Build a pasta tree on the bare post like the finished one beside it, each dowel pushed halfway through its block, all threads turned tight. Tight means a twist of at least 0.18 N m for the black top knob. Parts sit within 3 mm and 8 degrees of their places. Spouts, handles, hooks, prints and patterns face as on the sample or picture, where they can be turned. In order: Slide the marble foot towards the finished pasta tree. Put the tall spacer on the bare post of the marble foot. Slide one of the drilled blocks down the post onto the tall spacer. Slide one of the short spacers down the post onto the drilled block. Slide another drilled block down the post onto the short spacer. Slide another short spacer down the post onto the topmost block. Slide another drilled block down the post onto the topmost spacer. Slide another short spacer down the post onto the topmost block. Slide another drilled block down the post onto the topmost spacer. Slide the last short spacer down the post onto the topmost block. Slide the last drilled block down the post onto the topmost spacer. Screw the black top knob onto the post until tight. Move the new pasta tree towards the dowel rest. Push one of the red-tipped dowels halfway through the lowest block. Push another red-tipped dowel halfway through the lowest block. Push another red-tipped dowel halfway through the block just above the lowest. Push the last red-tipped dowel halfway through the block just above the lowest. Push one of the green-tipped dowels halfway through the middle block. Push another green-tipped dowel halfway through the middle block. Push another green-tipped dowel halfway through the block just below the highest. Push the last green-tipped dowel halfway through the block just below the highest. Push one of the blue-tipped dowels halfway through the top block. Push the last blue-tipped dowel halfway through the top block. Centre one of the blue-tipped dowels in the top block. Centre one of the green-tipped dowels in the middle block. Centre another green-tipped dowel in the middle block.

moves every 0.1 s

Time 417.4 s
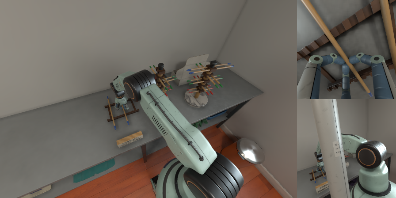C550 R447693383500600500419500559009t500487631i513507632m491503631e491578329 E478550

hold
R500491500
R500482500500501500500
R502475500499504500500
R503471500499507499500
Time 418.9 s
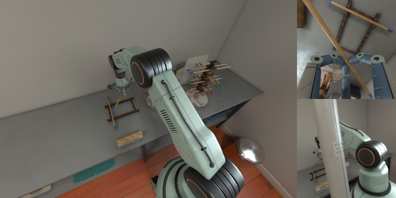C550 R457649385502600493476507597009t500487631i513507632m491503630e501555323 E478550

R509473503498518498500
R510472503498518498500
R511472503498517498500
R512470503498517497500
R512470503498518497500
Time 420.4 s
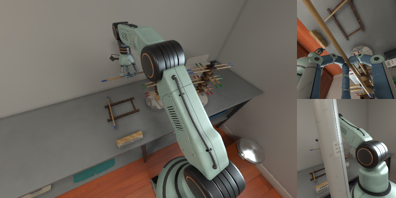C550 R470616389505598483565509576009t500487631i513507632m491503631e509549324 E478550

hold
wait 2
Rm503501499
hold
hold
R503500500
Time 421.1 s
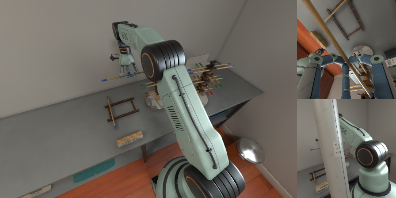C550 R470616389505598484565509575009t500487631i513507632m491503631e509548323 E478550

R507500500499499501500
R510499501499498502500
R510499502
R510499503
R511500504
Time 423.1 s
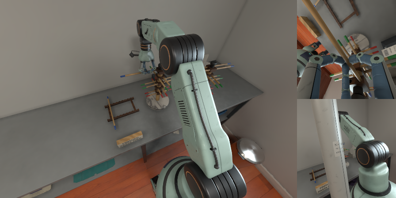C550 R497616398504598482564511576009t500487631i514506632m491502630e522545327 E478550

hold
hold
Ri497499498m501500499
Rt500499500i500499500m500500499
Rt500498500i502501500m498501500
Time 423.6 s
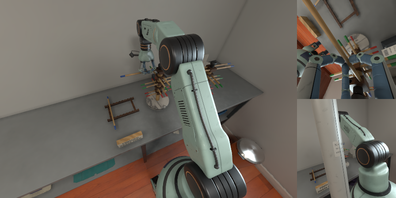C550 R497616398504598483564511576010t500487631i515507633m491502630e522545327 E478550

Rt500496500i503502500m497502500
hold
Rt500499500i501501499m496503500
Rt500499501i499500500m497504501
Rm497504502
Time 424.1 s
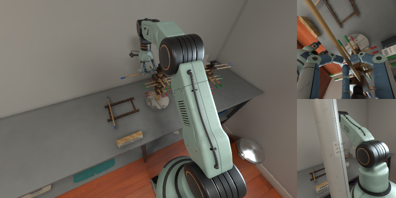C550 R497616398504598483564511576018t500483632i517508632m486506631e522545327 E478550

Rt500499501i499500500
hold
hold
R495492499500501500500
R487485498500503500500
R472489493501509498500
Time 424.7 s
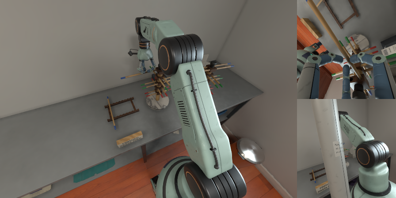C550 R494612397504598483565511575019t500482632i516508632m485508632e521546326 E478550

R458498486501515497500m500501500
R449502483501518496500
R448502482501519496500
R449503483501518497500
R451503483501518497500
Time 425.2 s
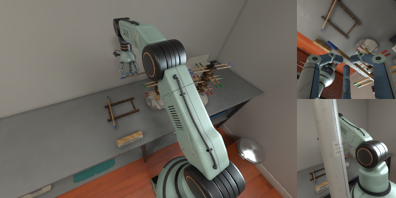C550 R469612389505599484586504551019t500482632i516508632m485509632e508549323 E478550

R458507484501515497500
R470510488500511498500
R488511494500506500500
R505510500
R514505504
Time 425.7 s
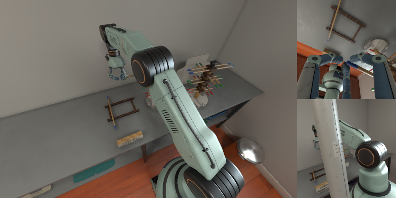C550 R457617384506599484594500535019t500482632i516508632m485509632e502552322 E478550

R517501506500500500500
R522499509
R528499511
R531498511
R530498510
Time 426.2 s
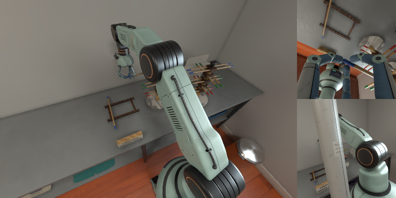C550 R470617389505599484594501535020t500482632i516508632m485509632e509548323 E478550

R526497510
R522496509
R516497506
R511499504
R505500502
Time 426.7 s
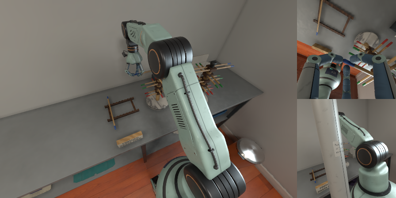C550 R480616393505599484594501535020t500482632i516508632m485509632e514547325 E478550

hold
hold
R497491500t500498500i501502500m498501500
R491484500501500500500i501501500
R478487497502499501500
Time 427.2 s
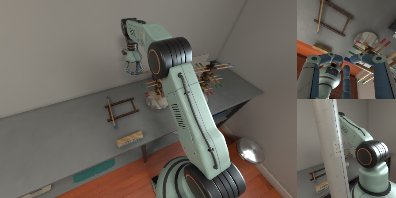C550 R479612393506599484594500535022t500481632i516510632m484510632e513547324 E478550

R465496493504499501500
R460512490504499501500
R459525488504499502500
R463535488503499502500
R466540488503499501500
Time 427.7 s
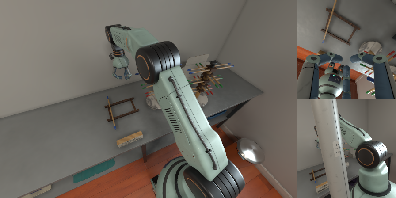C550 R459620388503600491593500537023t500480632i517509632m483510632e504549321 E478550

R469543488
R472543489502500501500
R473544490503500502500
R474544491
R474545491502499501500
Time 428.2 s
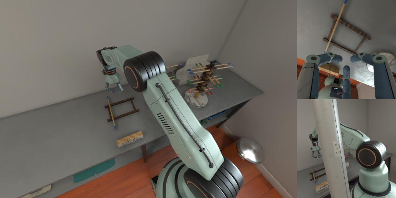C550 R443644382502600495592500538023t500480632i517509632m483510632e495557321 E478550

R474546492502499501500
R474546492
R475546493502500501500
R475545493
R477543493502499501500
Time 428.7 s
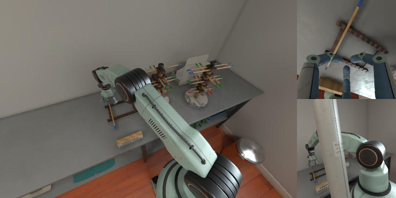C550 R429670378502600498592499539023t500480632i517509632m483510632e485574322 E478550

R483534494502499501500
R489523497502500501500
R494512498
R497505499501500501500
hold
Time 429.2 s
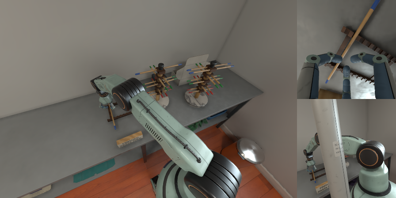C550 R424681376501600500592499539023t500480632i517509632m483510632e481582321 E478550

hold
hold
hold
hold
R501506498
R502512496499499500500
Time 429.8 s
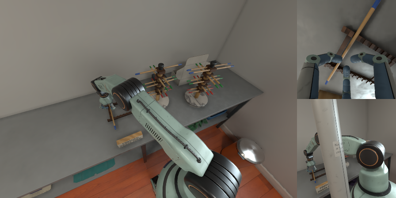C550 R424683375500600500592500540023t500480632i517509632m483510632e481582321 E478550

R502515495
R503516495
R502515496
R501513498
R500512500
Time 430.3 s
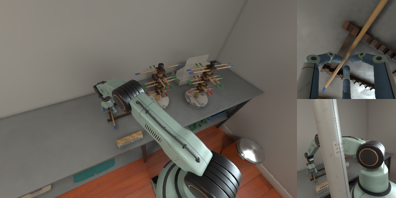C550 R425690373500600500591500540023t500480632i517509632m483510632e480585321 E478550

R500511500
R500507500
hold
hold
Rt500505500i496498500m504498500
hold
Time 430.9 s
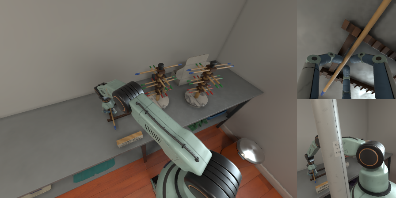C550 R425693373500600500591500540019t500483633i515509632m485509632e480587322 E478550

Rt500505500i496498500m504497500
Rt500499500i496498500m504497500
Ri496497500m504497500
Ri496497500m504497500
Ri496497500m499500500
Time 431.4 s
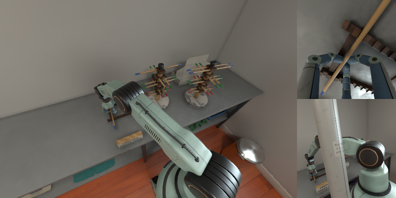C550 R425693373500600500591500540011t500482633i510506633m490506633e480587322 E478550

Ri495497500
Ri495497500
Rt500501500i499499499m501500500
Rt500504498i498498497m504498498
Rt500506497i496496495m507496496
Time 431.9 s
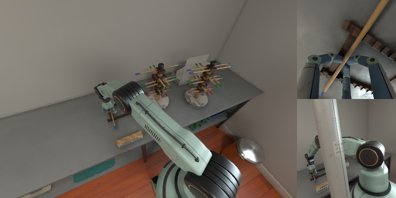C550 R425693373500600500592500540008t500483633i506505633m490506632e480587322 E478550

hold
hold
R500491500m502498498
R501482500500499501500t500505497m502498499
R503474500501496501500i497495497
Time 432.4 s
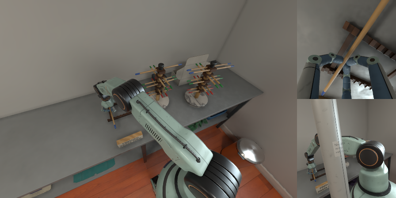C550 R425688373499600500591501542006t500483633i506505632m492505631e480584321 E478550

R506470501502492500500
R510464502502487500500
R514461502502484500500
R519459503503482501500
R522459504504482500500
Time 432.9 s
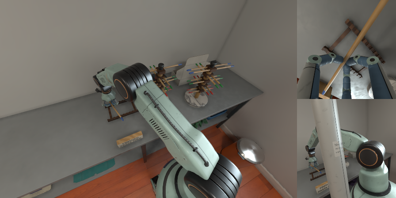C550 R433667375497600505576499565006t500483633i506504632m492505631e487565319 E478550

R524460504504482500500
R525463504503482500500
R525465504503483499500i498495498m501497499
R524467504504483499500
R523469503504482499500
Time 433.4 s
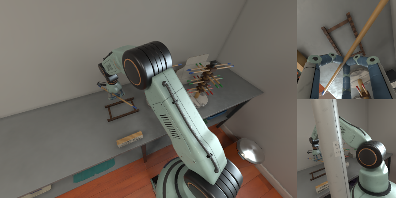C550 R446648377495599511550493586006t500483633i506504632m492505631e498546313 E478550

R522470503504482498500
R521472503504483498500
R521473503504483498500
R521474503504483498500
R521474503504482498500
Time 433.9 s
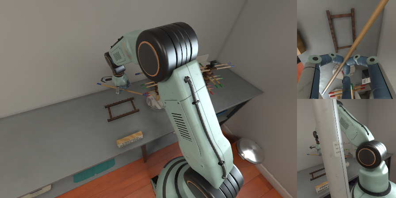C550 R457633379493598517519485597006t500483633i506504632m492505631e509534307 E478550

R521475504504482498500
R520477504504483497500
R519478504505483497500
R518479505505483497500
R517482504505483497500
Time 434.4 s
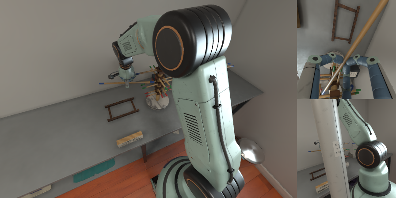C550 R468620382491597523486476596006t500483633i506504632m492505631e517526302 E478550

R515484504505483497500
R511488503503486497500
R507491503502490497500
R504495502502495499500
R502498501501498500500
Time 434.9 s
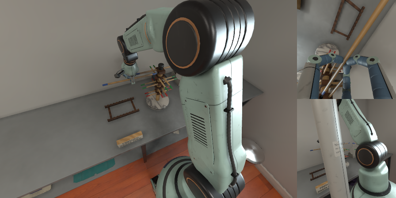C550 R472615383490596526467472590006t500483633i506504632m492505631e522523298 E478550

hold
hold
hold
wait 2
R502499500500500499500i496497497m503498498
R506499502
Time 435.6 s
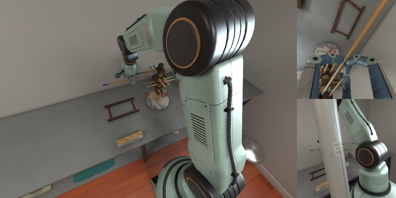C550 R473615383490596526466472590006t500483633i506505632m492505631e522523298 E478550

R509499503501500499500
R509499503
R508499503
R510500504
R512500505
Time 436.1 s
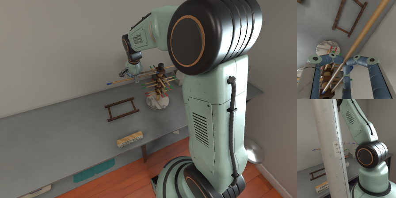C550 R478615385491596527466472590006t500484632i505505632m492505631e523522298 E478550

R512500505
R510500504
hold
hold
hold
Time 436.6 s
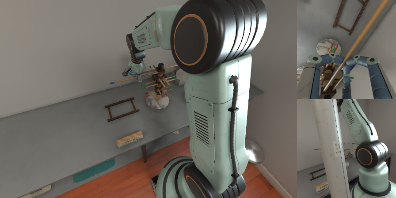C550 R481615387491596527466472590006t500484632i505505632m492505631e525522299 E478550

hold
hold
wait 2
R505500502
R512500504
R518500507
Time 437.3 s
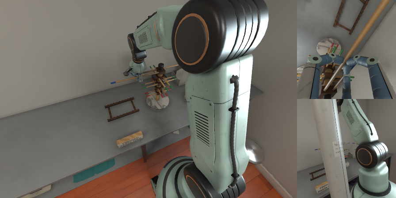C550 R484615387491596526466472590006t500484632i505505632m492505631e526522299 E478550

R522500509
R524500509
R524500509499501499500
R522500508
R517500507
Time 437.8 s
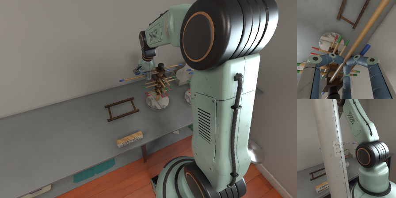C550 R496615392492596526467473590006t500484632i505505632m492505631e529522300 E478550

R510500504
hold
hold
hold
hold
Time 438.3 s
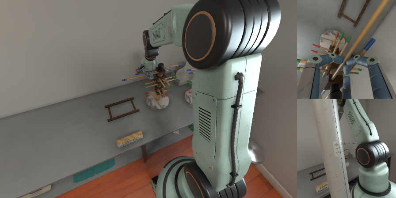C550 R498615393492596526467473590006t500484632i505505632m492505631e530522301 E478550

hold
Rt500504498
Rt500503498i499498497m501499498
Rt500501499i504501499m497501500
Rt500499500i509504500m493503501
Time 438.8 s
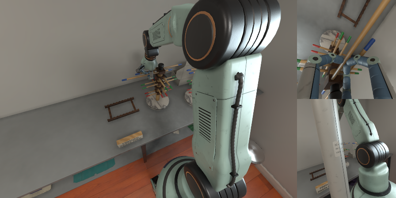C550 R498615393492596526467473590007t500484632i506505631m492506631e530522301 E478550

Rt500498500i510504501m492504502
Ri508503502
Ri504501501
Ri501500500m499500500
hold
hold
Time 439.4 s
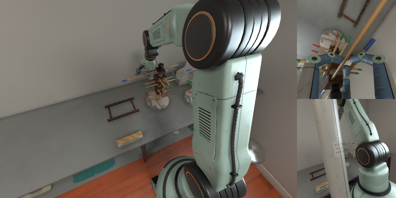C550 R498615393492596526467473590021t500482632i516509632m484509633e530522301 E478550

R496492496500499500500
R489486491501497500500
R474490486501491498500
R459498482501485496500
R452502482502483496500
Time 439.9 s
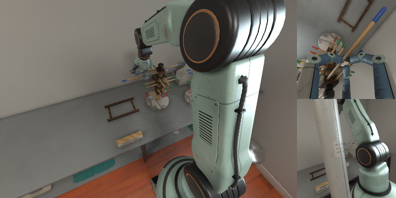C550 R488611388491596526455473585020t500482632i516509632m484509633e527521297 E478550

R450504481502482496500
R450504480502481496500
R451504480501482496500
R458507485501485497500
R469511491501489498500
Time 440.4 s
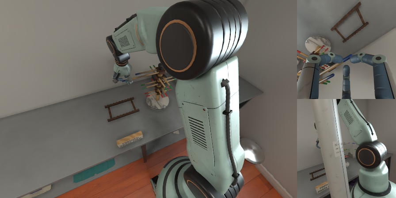C550 R462614378491596526428475565020t500482632i516509632m484509633e518523297 E478550

R487511498
R504509504500498500500
R513505506
R517501507500500500500
R523499509
